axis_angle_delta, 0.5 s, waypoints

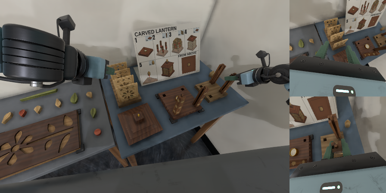R 567 -499 124, 68 19 -71, 26 -96 0, 23. L 489 91 296, 68 -21 -70, -31 -95 -1, 55. Base. Head -7 52. Camera 167 -9 550, 61 -7 -79, -12 -99 0

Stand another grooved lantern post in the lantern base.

right position: 0.1 0.5 3.9; rotation: 0.09 0.02 1.00 1.5; gripper: 0.0
left position: 0.0 0.0 0.0
